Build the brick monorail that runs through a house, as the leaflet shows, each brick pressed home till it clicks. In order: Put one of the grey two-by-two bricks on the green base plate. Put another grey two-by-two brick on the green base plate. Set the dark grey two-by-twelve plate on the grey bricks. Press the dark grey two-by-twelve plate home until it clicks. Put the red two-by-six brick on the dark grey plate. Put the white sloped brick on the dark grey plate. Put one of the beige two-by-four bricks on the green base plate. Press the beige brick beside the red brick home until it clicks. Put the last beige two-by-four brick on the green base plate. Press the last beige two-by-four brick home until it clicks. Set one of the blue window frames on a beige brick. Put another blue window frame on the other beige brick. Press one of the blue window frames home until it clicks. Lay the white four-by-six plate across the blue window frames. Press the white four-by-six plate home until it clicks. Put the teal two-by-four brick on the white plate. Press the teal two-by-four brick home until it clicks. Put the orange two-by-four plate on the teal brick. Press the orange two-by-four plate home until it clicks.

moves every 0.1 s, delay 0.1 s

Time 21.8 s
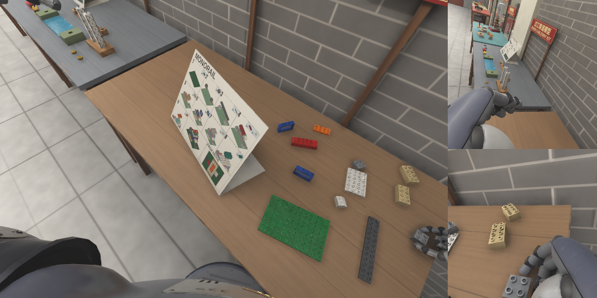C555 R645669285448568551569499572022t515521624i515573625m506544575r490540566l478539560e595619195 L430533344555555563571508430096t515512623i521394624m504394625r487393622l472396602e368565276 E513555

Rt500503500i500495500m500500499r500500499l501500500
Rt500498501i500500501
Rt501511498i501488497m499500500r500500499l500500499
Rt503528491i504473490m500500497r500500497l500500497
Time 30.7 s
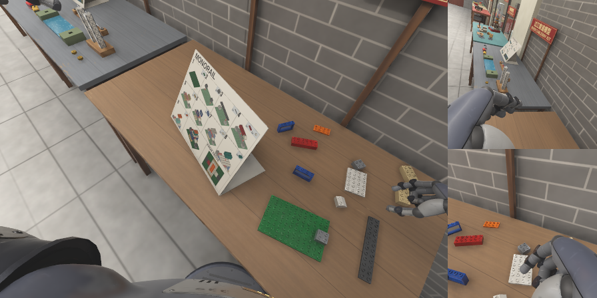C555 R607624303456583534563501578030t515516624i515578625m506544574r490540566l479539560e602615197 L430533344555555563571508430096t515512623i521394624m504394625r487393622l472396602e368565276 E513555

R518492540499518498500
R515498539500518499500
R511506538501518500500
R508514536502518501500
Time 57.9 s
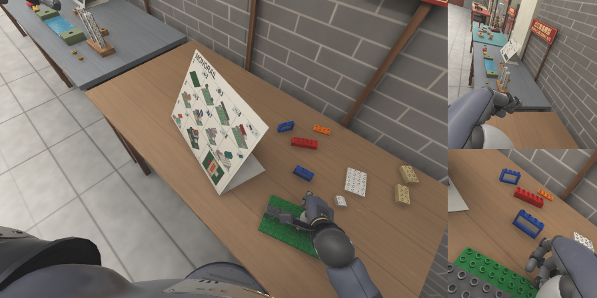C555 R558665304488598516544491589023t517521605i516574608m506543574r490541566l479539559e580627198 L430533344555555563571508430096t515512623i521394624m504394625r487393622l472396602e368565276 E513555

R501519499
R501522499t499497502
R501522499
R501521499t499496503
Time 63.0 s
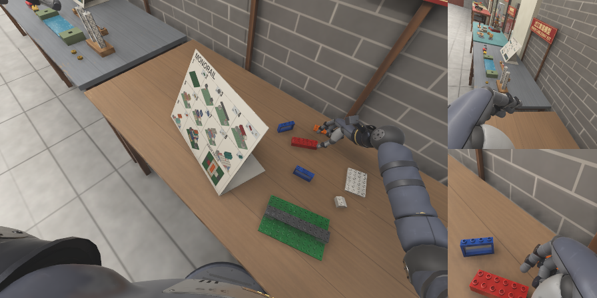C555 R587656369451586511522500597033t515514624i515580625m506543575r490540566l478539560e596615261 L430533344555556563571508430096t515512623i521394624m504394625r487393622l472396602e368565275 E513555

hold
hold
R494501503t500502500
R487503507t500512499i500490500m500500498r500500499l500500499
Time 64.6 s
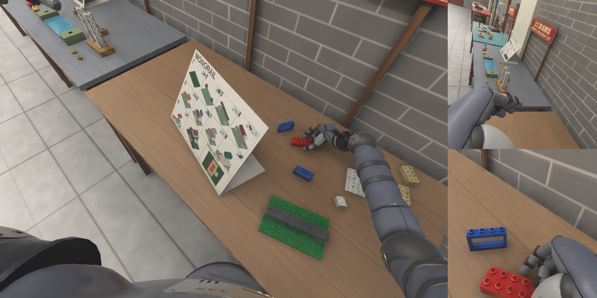C555 R579668373451587511523500597021t515522624i515572625m506543574r490540566l479539559e589617265 L430533344555556563571508430096t515512623i521394624m504394625r487393622l472396602e368565276 E513555

Rt500501500i500499500m499500500r500500501
Rt500505499i500493499r500500499
Rt502521494i503477493m500500498r500500498l500500498
Rt504536486i506464485m500500497r500500497
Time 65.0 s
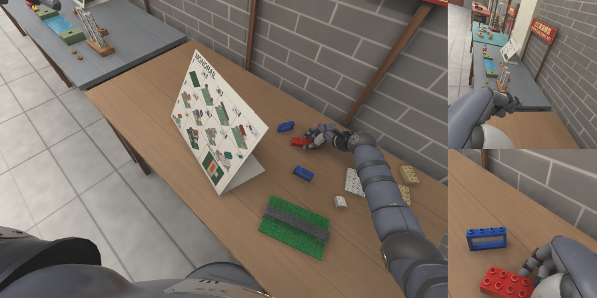C555 R579668373451587511523500597015t515525624i516567625m506543574r490540565l479539559e589617265 L430533344555555563571508430096t515512623i521394624m504394625r487393622l472396602e368565276 E513555

Rt504539483i506463482m501500497r500500497l500500497
Rt505540482i507463481m500500497r500500497
Rm500500497r500500497l501500498
Rt504537484i506464483m500500497r500500497l501501498
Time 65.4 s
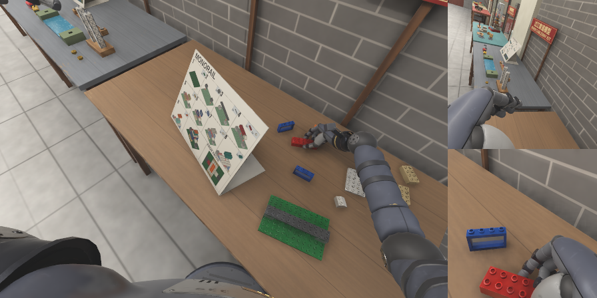C555 R579668373451587511523500597013t515527624i515566625m506543569r490540562l479539556e589617265 L430533344555555563571508430096t515512623i521394624m504394625r487393622l472396602e368565276 E513555

Rt503534486i506467485m500500497r500500497l500501498
Rt503529489i505471488m500500497l500500498
R500499500t502523493i503476492m500500497r500501497l500500498
R500491500t503521494i502478493m500500497l500501498
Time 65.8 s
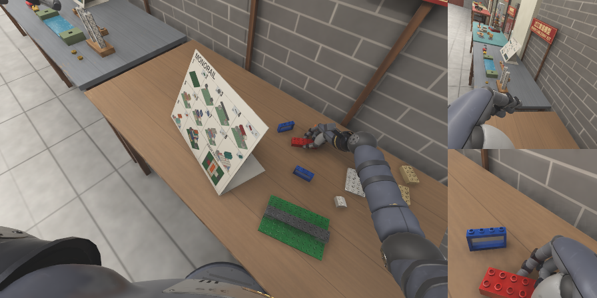C555 R579668373451587511523500597013t514527624i518567625m506543566r490540559l479540553e589617265 L430533344555555563571508430096t515512623i521394624m504394625r487393622l472396602e368565276 E513555

R500480498i501479493m500501498l500501498
R497470491500500499500t503520495i502481494m500501498r499501499
R494465482500501498500t503519495i502482494l500501499
R489467471499503498500t503521494i502480494m500501499r499501499
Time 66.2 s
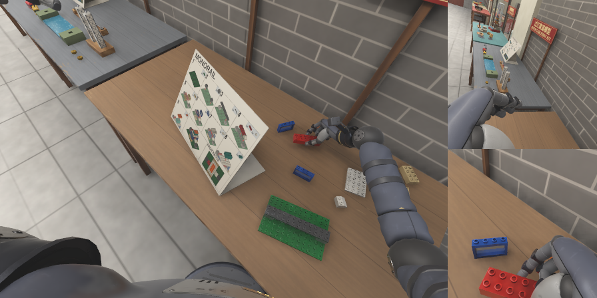C555 R578657369453587512524499597015t515526624i516567625m506544563r490541557l478541551e593618260 L430533344555556563571508430096t515512623i521394624m504394625r487393622l472396602e368565275 E513555

R485474462499505498500r500502499
R482482457499506497500t503523493i503478493
R481488455499506497500i503478492
R481494454499505498500
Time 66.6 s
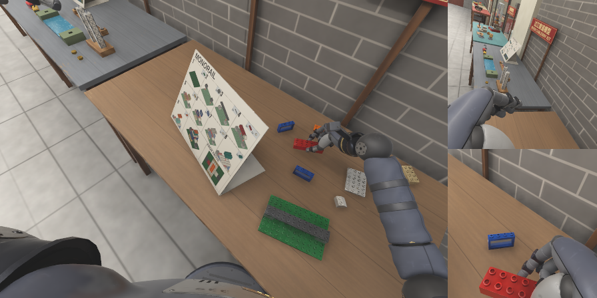C555 R571648351458590515532499595015t515526624i516567625m506545563r490543556l478542551e595623243 L430533344555555563571508430096t515512623i521394624m504394625r487393622l472396602e368565276 E513555

R481498453499505499500t503522493
R481501452499504500500
R481503452500503501500
R481504453500503502500t502523493
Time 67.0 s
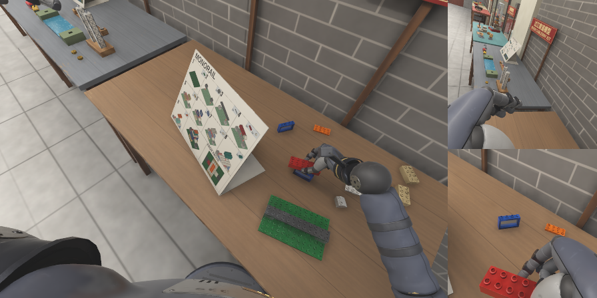C555 R562648331460590518539499592015t516526624i515566625m506545563r490543556l478542551e592627224 L430533344555556563571508430096t515512623i521394624m504394625r487393622l472396602e368565276 E513555

R482505453500503502500
R483506453501502502500
R484507453501501503500
R486510456501501503500
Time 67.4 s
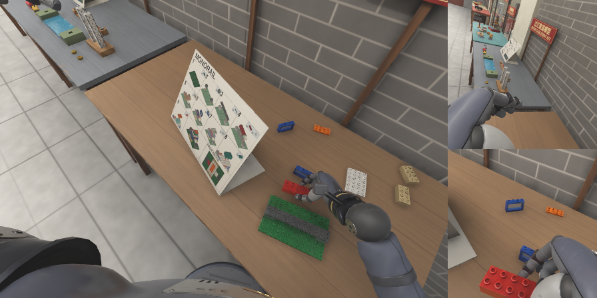C555 R555650310458588520542499591015t516526624i515566625m506545563r490543556l478542551e587626202 L430533344555555563571508430096t515512623i521394624m504394625r487393622l472396602e368565276 E513555

R489514461501501503500
R493517474
R496517487500501501500t501523493
R498511496
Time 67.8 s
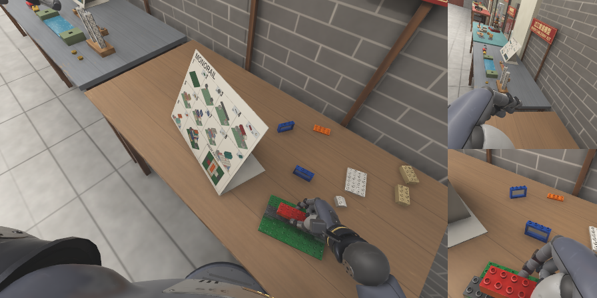C555 R551656298455587522544499590015t516526624i515566625m506545563r490543556l478542551e582621187 L430533344555555563571508430096t515512623i521394624m504394625r487393622l472396602e368565276 E513555

hold
hold
hold
R501502500500499501500
R502504501500498501500
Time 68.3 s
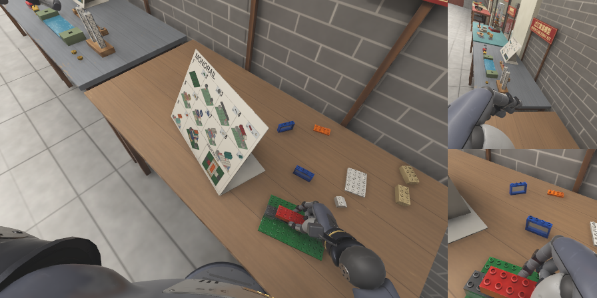C555 R551657298455587522544500590015t515526624i515566625m506545563r490543556l478542551e582621187 L430533344555555563571508430096t515512623i521394624m504394625r487393622l472396602e368565276 E513555

R502504501
R501503500
R500502500
R499502500
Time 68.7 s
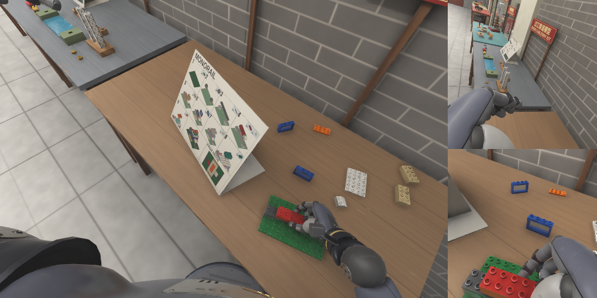C555 R551659298454586521542500591015t515526624i515566625m506545563r490543556l478542551e584620187 L430533344555556563571508430096t515512623i521394624m504394625r487393622l472396602e368565276 E513555

hold
R500501500
R501501500
hold
R500501500t501523492
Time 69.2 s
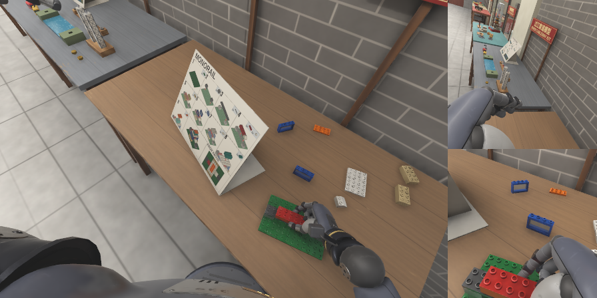C555 R551660298454586521542500591015t515526624i515566625m506545563r490543556l478542551e583621187 L430533344555555563571508430096t515512623i521394624m504394625r487393622l472396602e368565276 E513555

hold
R500501499
Rt501529490i505473490
R500502499t503538483i507464482
R500503500t503539483i506462481
R500505500t503540482i504461480
R501508500500500500500
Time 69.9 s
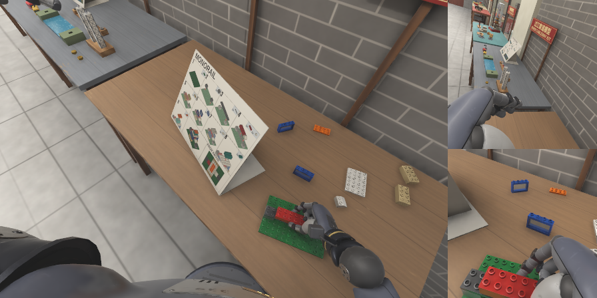C555 R551660298454586522542500591014t515527624i516566625m506545563r490543556l478542551e583620187 L430533344555555563571508430096t515512623i521394624m504394625r487393622l472396602e368565276 E513555

R501511500
R501514499
R501516499
R501518500
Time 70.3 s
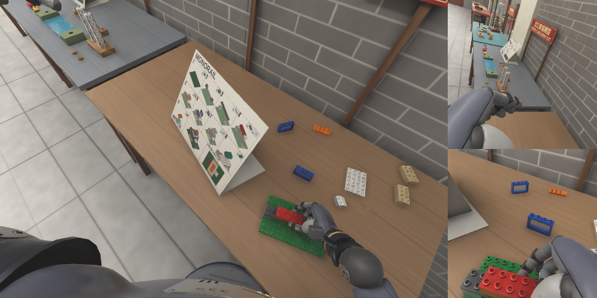C555 R552661299454585523542498591014t516527624i517566625m506545563r490543556l478542551e584620187 L430533344555555563571509430096t515512623i521394624m504394625r487393622l472396602e368565276 E513555

hold
hold
R501509499
R500505500
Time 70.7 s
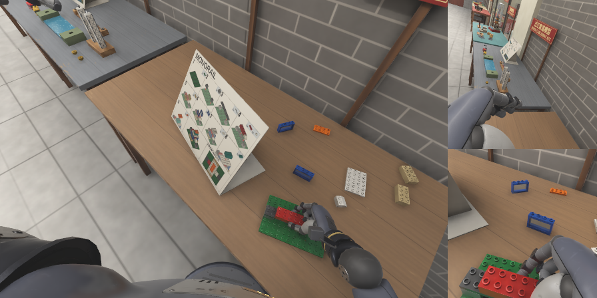C555 R552661299453585523542498591014t516527624i517566625m506545563r490543556l478542551e584620187 L430533344555555563571508430096t515512623i521394624m504394625r487393622l472396602e368565276 E513555

R500505500
Rt504540482
hold
hold
R501502500
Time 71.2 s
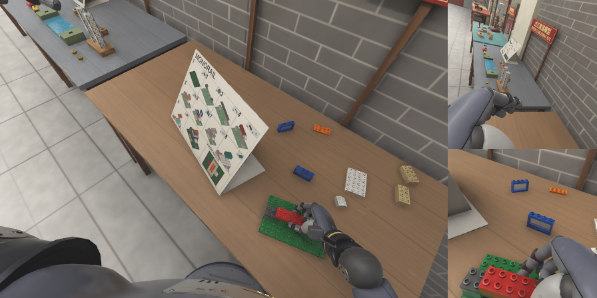C555 R551661298454586522542499591014t516527624i517566625m506545563r490543556l478542551e583620187 L430533344555555563571508430096t515512623i521394624m504394625r487393622l472396602e368565276 E513555

R501499500t503531488i504470487
R500499500t501511497i501489497
R500499500t501499500i501501500
Rt501498500i501502500
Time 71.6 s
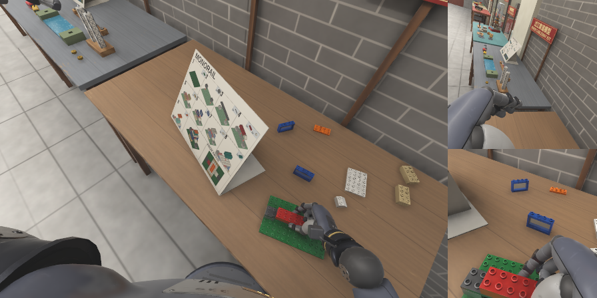C555 R551661298454586521542500591015t515525624i515567625m506545563r490543556l478542551e583620186 L430533344555556563571508430096t515512623i521394624m504394625r487393622l472396602e368565275 E513555

Rt501498500i501503500
Rt501497500i501504500
Rt500493500i500507500m500499505r500498504l501498502
Rt500495500i499505500m500498507r500499503l500499503
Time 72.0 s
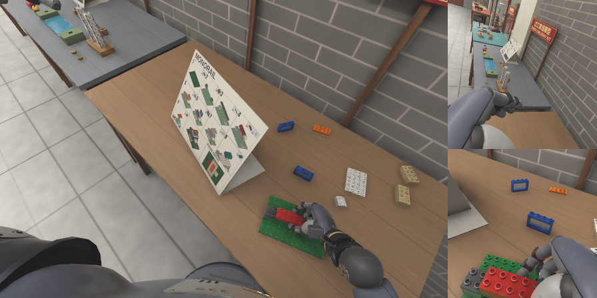C555 R551661298454586522542500591021t516522624i517571625m506545563r490543556l478542551e583620187 L430533344555555563571508430096t515512623i521394624m504394625r487393622l472396602e368565276 E513555

R500498500t499498500i498502500m500499508r500498507l501498506
R500489500m500500506r500500504l500499505e506498502
R501479502t499496500i499505500m500500505l500499502
R504471511499499498500t500495500i500506500r500500502l500500502
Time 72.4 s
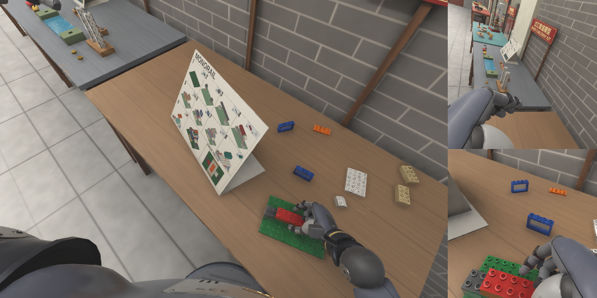C555 R551657298454586522542500591025t515519624i515574625m506544572r490541563l478539557e585620188 L430533344555555563571508430096t515512623i521394624m504394625r487393622l472396602e368565276 E513555

R509466522498498496500r500500502
R515470532497497494500
R521477539497495493500r500500502l500500501
R529484539498491495500
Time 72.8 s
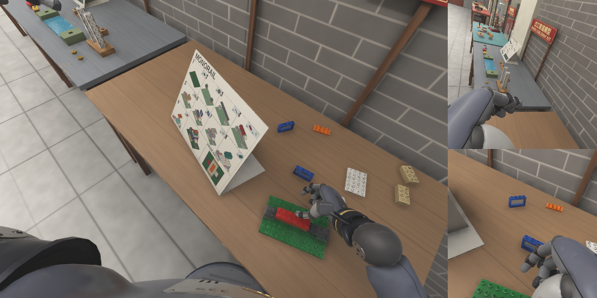C555 R557644309460590517539500592033t515514624i515580625m506543574r490541564l478540558e593624207 L430533344555555563571508430096t515512623i521394624m504394625r487393622l472396602e368565276 E513555

R536489534499488499500r500499501l501500501
R542495525501487505500
R545500515503488510500
R546506504503490514500e525477492
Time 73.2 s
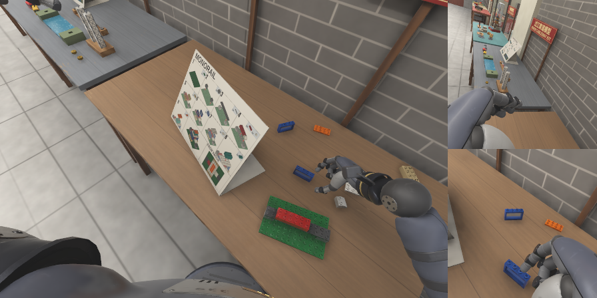C555 R573641321456589509522501598033t515514624i515580625m506543574r490540566l479539559e610615216 L430533344555556563571508430096t515512623i521394624m504394625r487393622l472396602e368565275 E513555

R545512496503491516500e515484489
R544519490503493516500e506492490
R542523485502494515500e499500494
R538525482501495512500
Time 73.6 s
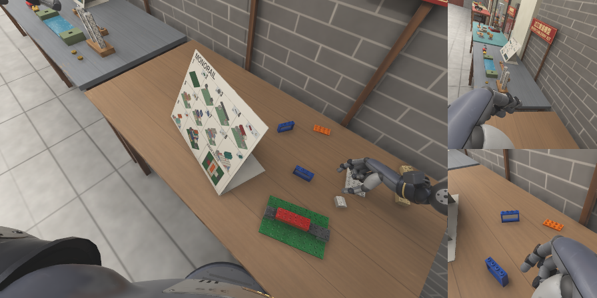C555 R592647319436576506510500600033t515514624i515580625m506543574r490540566l479539559e613611213 L430533344555555563571508430096t515512623i521394624m504394625r487393622l472396602e368565276 E513555

R534524482501496509500
R526520485501497505500
R517514489
R508507494
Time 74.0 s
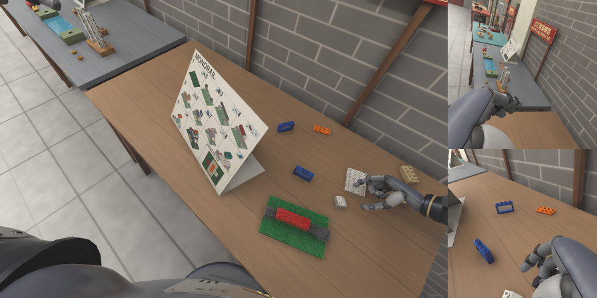C555 R605656312427568504504499600033t515514624i515580625m506543574r490540566l479539559e611612214 L430533344555556563571508430096t515512623i521394624m504394625r487393622l472396602e367565276 E513555

R502503498
hold
hold
R494500502t500504500i500496500
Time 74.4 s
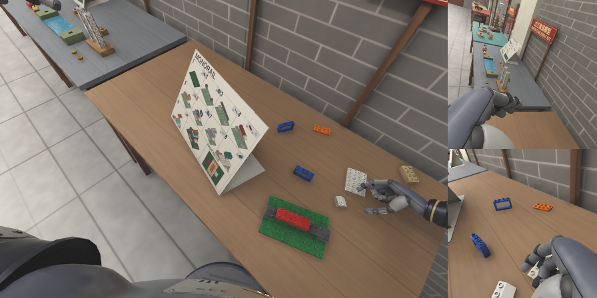C555 R606657311427568503504500600033t515514624i515580625m506543574r490540566l479539559e612612214 L430533344555555563571508430096t515512623i521394624m504394625r487393622l472396602e368565276 E513555

R489501503t501510499i501490499m500500499
R484504504t500503500i500497500m500500501
R482507505t501511499i501490499m500500499r500500499l500500499
R484512505t499497501i499503501m500500501r500500501l500499500
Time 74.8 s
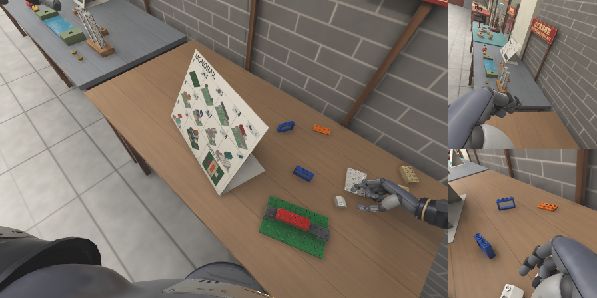C555 R600659313427568503504500600023t516520624i516574625m506543574r490540566l479539559e610614214 L430533344555555563571508430096t515512623i521394624m504394625r487393622l472396602e368565276 E513555

R488517504
R493519503r500500501l500500501
R497518501
R499514500
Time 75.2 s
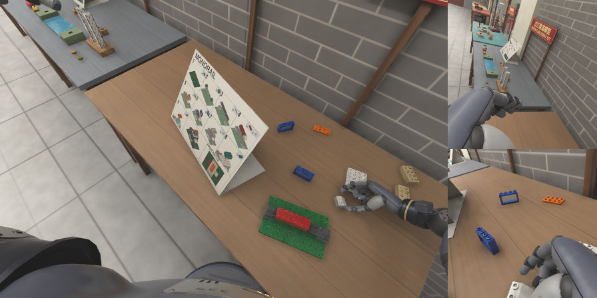C555 R596666314427568503504500600027t515517625i515576626m506543575r490540566l479539560e606617216 L430533344555556563571508430096t515512623i521394624m504394625r487393622l472396602e368565276 E513555

R500510500
R500505500500500500500
hold
hold
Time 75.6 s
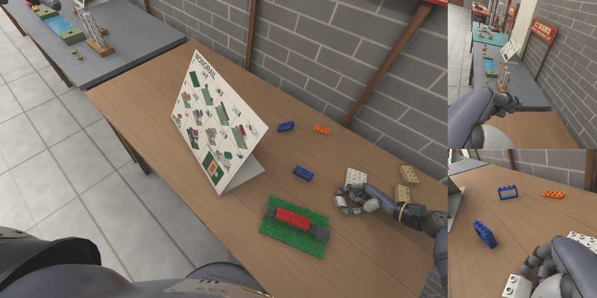C555 R596669314427568503504500600028t515517625i515576626m506543575r490540566l479539560e605618217 L430533344555556563571508430096t515512623i521394624m504394625r487393622l472396602e368565276 E513555

Rt500507500i500495500
Ri500489500
Rt500507500i500494500
Rt500506500i500493500
Rt500501499i500497499
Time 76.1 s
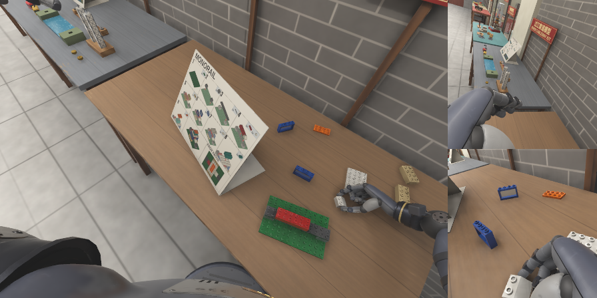C555 R596669314427568503504500600016t515525625i515569626m506543575r490540566l479539560e605618217 L430533344555555563571508430096t515512623i521394624m504394625r487393622l472396602e368565276 E513555

Rt501515496i502482495m500500498r500500498l500500499
Rt503529490i505470488m500500497r500500497l500500497
Rt504536485i506465484m500500497l501500497
Rt504536485m500500497r500500497
Rt504535486m500500497r500500497l501501497
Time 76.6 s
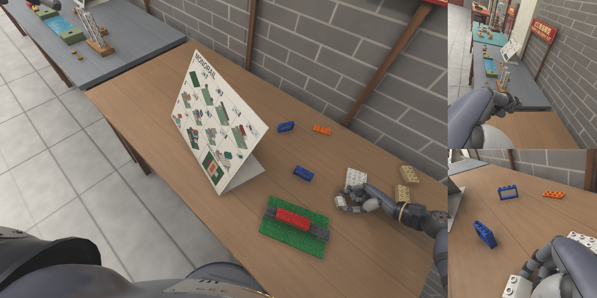C555 R596669314427568503504500600014t515526624i516566625m507543572r490540564l479539557e605618217 L430533344555555563571508430096t515512623i521394624m504394625r487393622l472396602e368565276 E513555

Rt504533487i504467485m500500497r500500497
R500498500t504530489i503470487m500500497r500500497
R500490500t504526491i503474490m500500497r500500497l500500498
R498482499500501500500t504522493i502477492m500500497l500500498
